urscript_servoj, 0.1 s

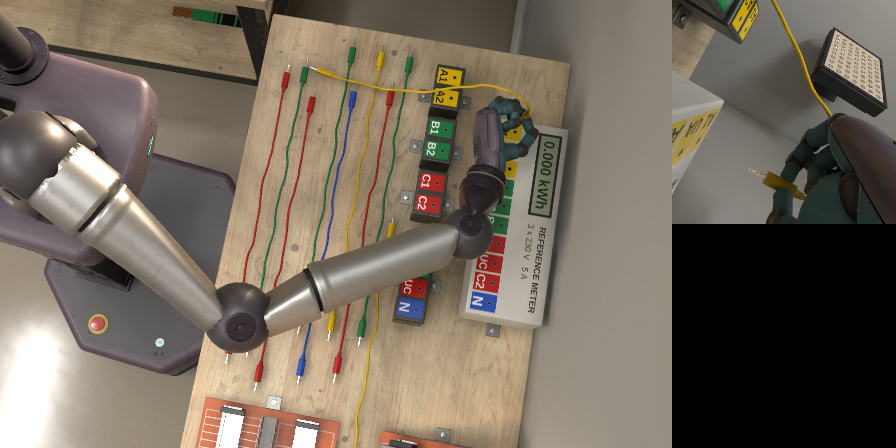R joints 22 113 100 60 -33 48 -171, 693 317 178, 66 73 -18, -74 67 -1, 0, tips 18 37 106, 19 56 108, 6 45 62, -10 42 56, -22 42 51. Torso joints 794. Base. Camera 540 -175 1435, -7 19 -98, 96 28 -2
servoj([0.3759, 1.9756, 1.7476, 1.0430, -0.5763, 0.8395, -2.9922])
rq_move(255)
set_thumb([0.018, 0.037, 0.106])
set_index([0.019, 0.056, 0.108])
set_middle([0.006, 0.045, 0.062])
set_ring([-0.010, 0.042, 0.056])
set_little([-0.022, 0.042, 0.051])
set_torso([0.794])
set_base([0.000, 0.000, 0.0000])

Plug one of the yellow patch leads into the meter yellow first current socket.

servoj([0.3782, 1.9673, 1.7466, 1.0499, -0.5750, 0.8370, -2.9825])
rq_move(254)
set_thumb([0.022, 0.061, 0.088])
set_index([0.025, 0.031, 0.087])
set_middle([0.006, 0.044, 0.063])
set_ring([-0.011, 0.042, 0.056])
